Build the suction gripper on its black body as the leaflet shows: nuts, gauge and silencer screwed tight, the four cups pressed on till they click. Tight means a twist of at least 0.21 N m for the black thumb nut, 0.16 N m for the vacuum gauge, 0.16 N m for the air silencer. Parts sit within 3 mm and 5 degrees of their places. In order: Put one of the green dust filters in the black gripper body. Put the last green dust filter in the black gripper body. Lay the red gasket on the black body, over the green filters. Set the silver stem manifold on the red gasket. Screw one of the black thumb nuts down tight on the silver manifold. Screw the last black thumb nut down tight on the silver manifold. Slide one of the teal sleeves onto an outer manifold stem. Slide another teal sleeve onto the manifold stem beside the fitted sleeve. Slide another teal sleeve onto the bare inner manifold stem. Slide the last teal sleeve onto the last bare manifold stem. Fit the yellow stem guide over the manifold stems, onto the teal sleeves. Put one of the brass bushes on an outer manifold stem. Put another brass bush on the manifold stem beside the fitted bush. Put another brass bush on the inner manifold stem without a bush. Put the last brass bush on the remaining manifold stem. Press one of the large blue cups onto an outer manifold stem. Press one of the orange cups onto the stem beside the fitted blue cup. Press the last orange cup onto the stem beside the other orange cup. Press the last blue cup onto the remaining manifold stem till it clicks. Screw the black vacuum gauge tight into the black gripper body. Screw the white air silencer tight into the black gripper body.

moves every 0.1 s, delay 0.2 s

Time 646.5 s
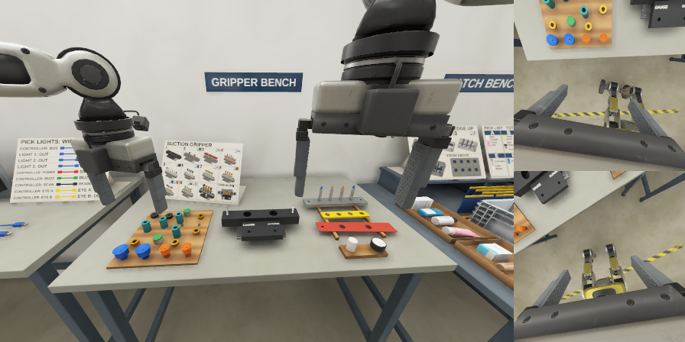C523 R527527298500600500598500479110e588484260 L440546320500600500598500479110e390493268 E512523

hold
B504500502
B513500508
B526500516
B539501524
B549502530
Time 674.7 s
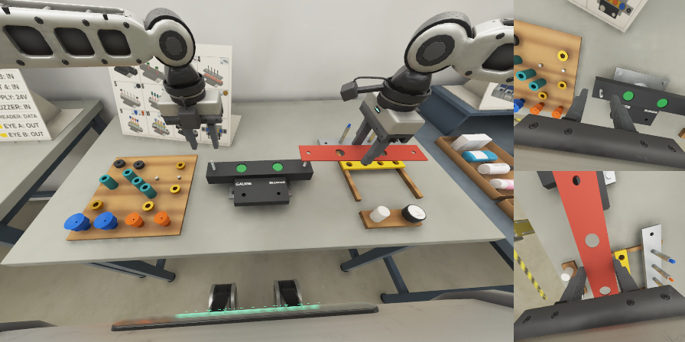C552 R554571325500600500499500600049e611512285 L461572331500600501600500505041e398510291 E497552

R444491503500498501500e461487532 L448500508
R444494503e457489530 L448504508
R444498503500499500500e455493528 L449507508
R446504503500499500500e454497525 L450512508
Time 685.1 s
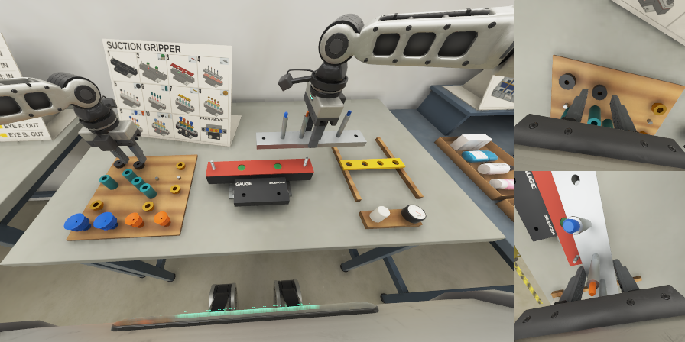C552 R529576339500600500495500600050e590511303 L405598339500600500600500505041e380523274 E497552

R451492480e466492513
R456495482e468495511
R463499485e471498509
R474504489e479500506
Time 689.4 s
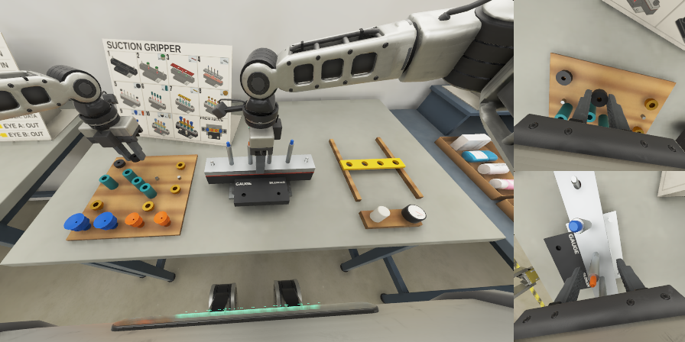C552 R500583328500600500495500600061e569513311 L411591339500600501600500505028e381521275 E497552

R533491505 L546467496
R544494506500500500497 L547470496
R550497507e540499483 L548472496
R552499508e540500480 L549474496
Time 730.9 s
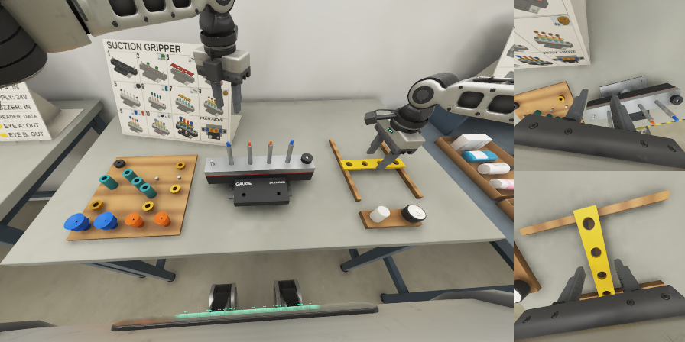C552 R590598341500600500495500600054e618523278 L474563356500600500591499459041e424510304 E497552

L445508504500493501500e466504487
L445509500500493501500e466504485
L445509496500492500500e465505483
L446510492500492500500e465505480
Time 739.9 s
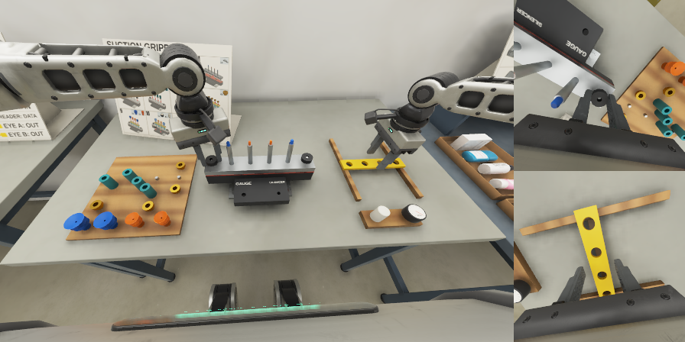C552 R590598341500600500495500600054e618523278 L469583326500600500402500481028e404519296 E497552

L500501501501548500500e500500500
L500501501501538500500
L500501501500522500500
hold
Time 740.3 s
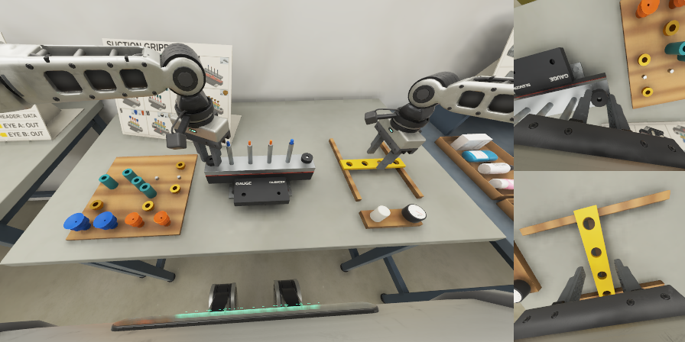C552 R590598341500600500495500600054e618523278 L469583326500600500415500553028e404520296 E497552

hold
hold
L500501501500500500510
hold
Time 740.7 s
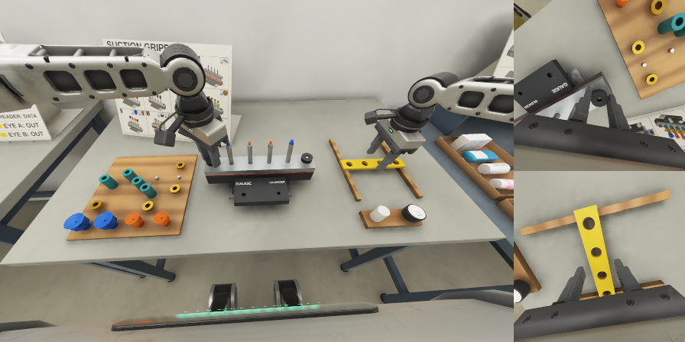C552 R590598341500600500495500600054e618523278 L469583326500600500423500564028e404520297 E497552

hold
hold
L500500499501490500500
L500500500500472500500
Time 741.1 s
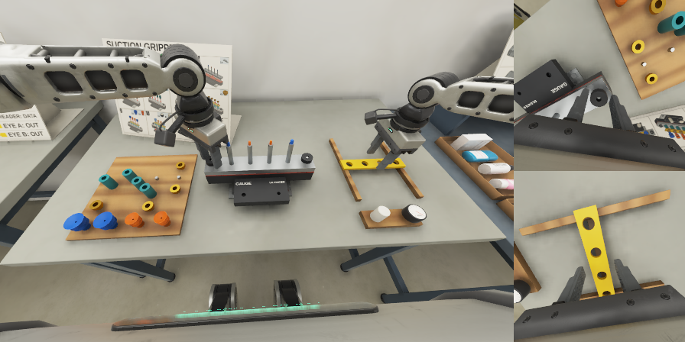C552 R590598341500600500495500600054e618523278 L469583326500600500423500564038e404520296 E497552

L500500500500458500500
L500499500500450500500e501495500
L500499499500446500500
L500499500500444500500
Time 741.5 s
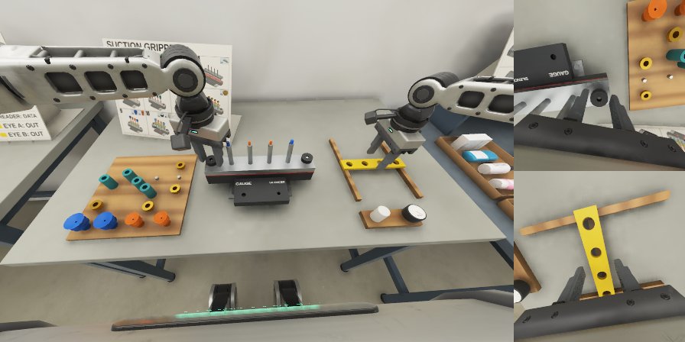C552 R590598341500600500495500600054e618523278 L469583326500600500401500513038e404520296 E497552

L500500500500444500500
L500500500500444500500e501495500
L500500500500444500500
L501500500500444500500
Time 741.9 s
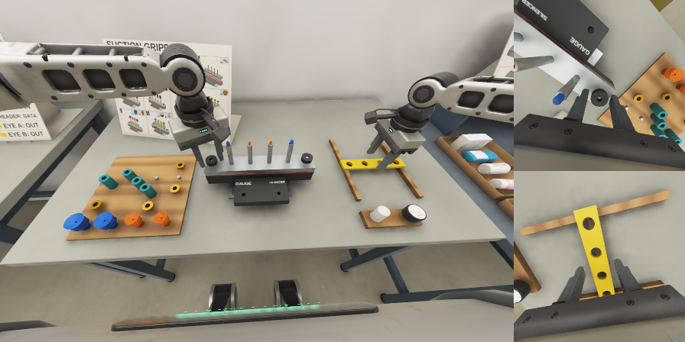C552 R590598341500600500495500600054e618523278 L469583326500600500424500435038e404519296 E497552

L500500500500444500500
L500500500500444500500e501496500
L500500500500444500500
L500500500500445500500
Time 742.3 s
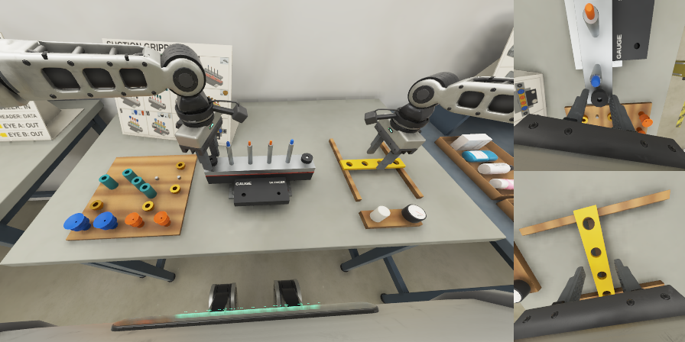C552 R590598341500600500495500600054e618523278 L469583326500600500497500400038e404518296 E497552

L500500500500445500500e500498500
L500500500500444500500
L500500500500444499500e500495499
L500501500500444499500
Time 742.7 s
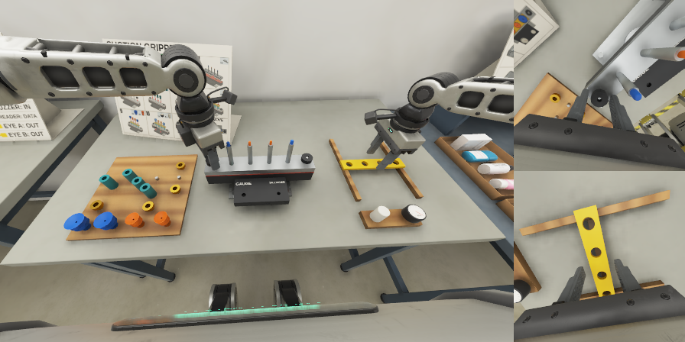C552 R590598341500600500495500600054e618523278 L469583326500600500572500430038e404517296 E497552

L499500500500444500500
L500499500500444500500
L500499500500444500500e501495500
L500500500500445500500
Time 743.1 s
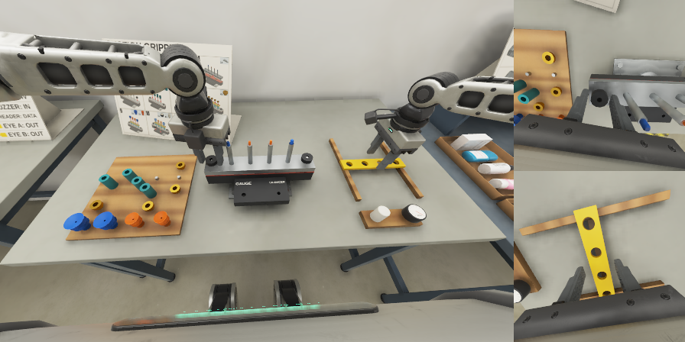C552 R590598341500600500495500600054e618523278 L469583326500600500600500507038e404516296 E497552

L500500500500445500500
L500501500500444500500e502495500
L500500500500447500500
L500499500500452500500
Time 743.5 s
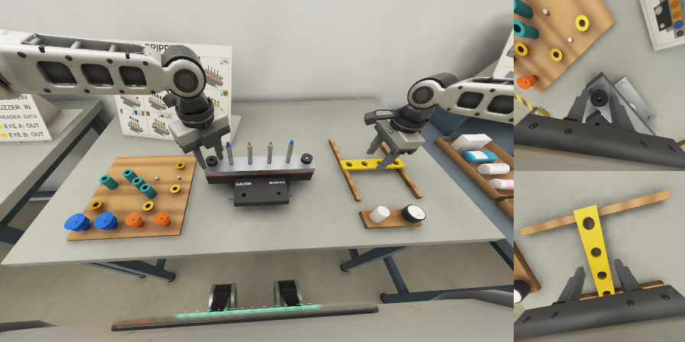C552 R590598341500600500495500600054e618523278 L469583326500600500562500578038e405514296 E497552

L500500500500465499500
L500500500500483499500
L500500500500496500500
hold
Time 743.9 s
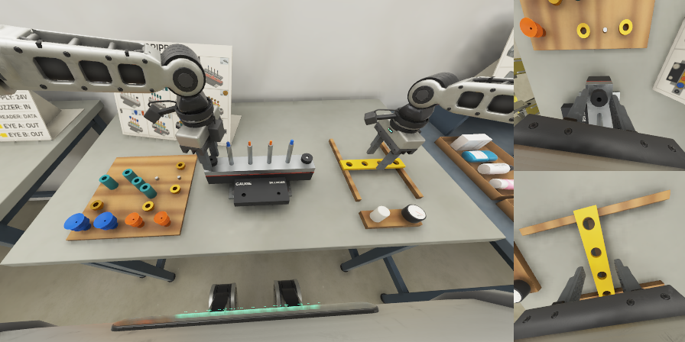C552 R590598341500600500495500600054e618523278 L469583326500600500516500599038e405513296 E497552

L500500500500501500480
hold
hold
hold
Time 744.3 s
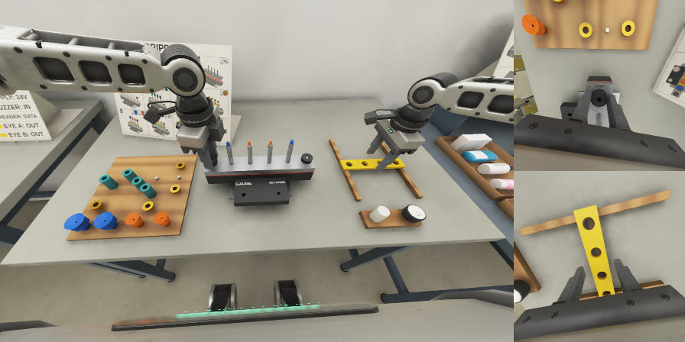C552 R590598341500600500495500600054e618523278 L469583326500600500516500599029e405513296 E497552

L500500500500509500500
L500500500500527500500e500500500
L500501500500542500500
L500501500500550500500
L500501500500554500500e499503500
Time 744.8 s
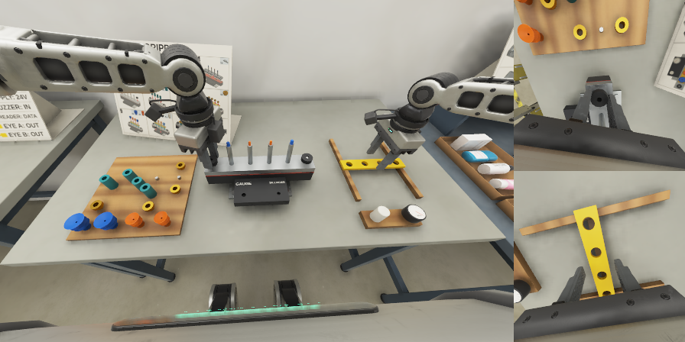C552 R590598341500600500495500600054e618523278 L469583326500600500542500591029e405514296 E497552

L500501500500556500500
L500501500500556500500
L500501500500556500500e499502500
L500501500500556500500
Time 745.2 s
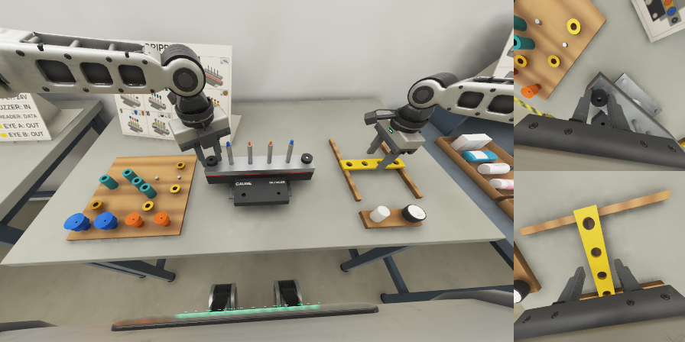C552 R590598341500600500495500600054e618523278 L469583326500600500594500533029e404515296 E497552

L500501500500556500500
L500501500500556500500
L500501500500556500500e500501500
L500501500500555500500
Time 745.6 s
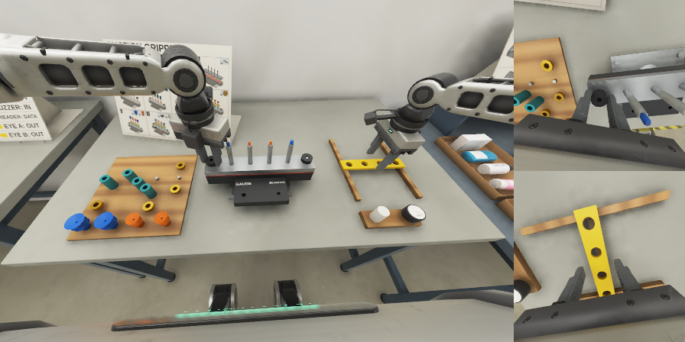C552 R590598341500600500495500600054e618523278 L469583326500600500588500452029e404517296 E497552

L500501500500556500500
L500501500500556500500
L500501500500556500500e500501500
L500501500500556500500
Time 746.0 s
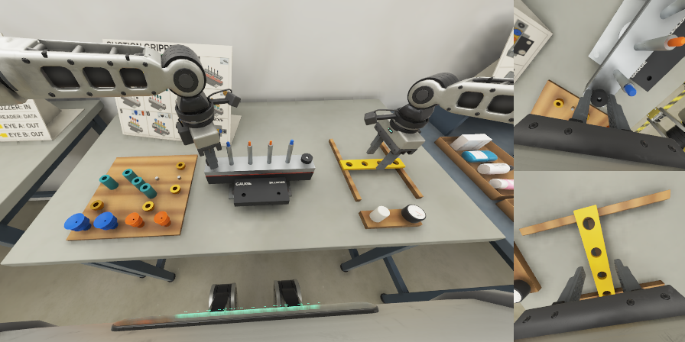C552 R590598341500600500495500600054e618523278 L469583326500600500523500403029e404518296 E497552

L500501500500556500500
L500501500500556500500e500501500
L500501501500556500500
L500501501500556500500
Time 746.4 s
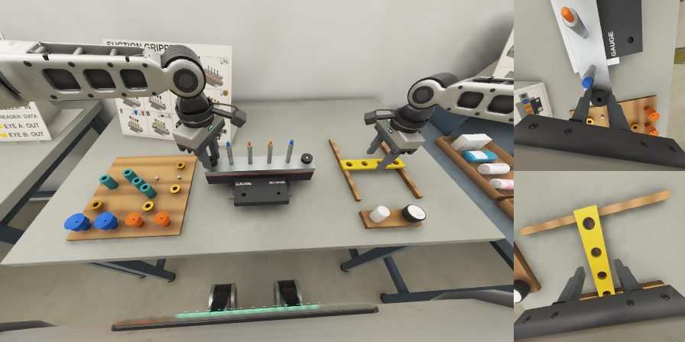C552 R590598341500600500495500600054e618523278 L469583326500600500444500417029e404519296 E497552

L500501501500555500500
L500501501500555500500e500500500
L500501501500556500500
L500501501500553500500
